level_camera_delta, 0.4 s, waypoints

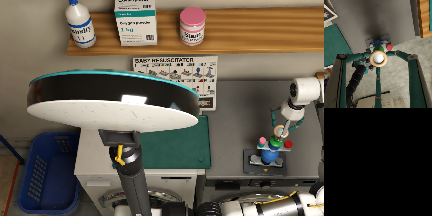R 431 1238 668, -1 100 1, 62 1 -78, 53, tips 0 -31 199, 29 18 199, -28 18 200. Base. Camera 1564, -3 84 54, 100 4 0

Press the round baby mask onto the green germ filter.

R500510499499499500486t500519495i474485492m525484492 B500500500
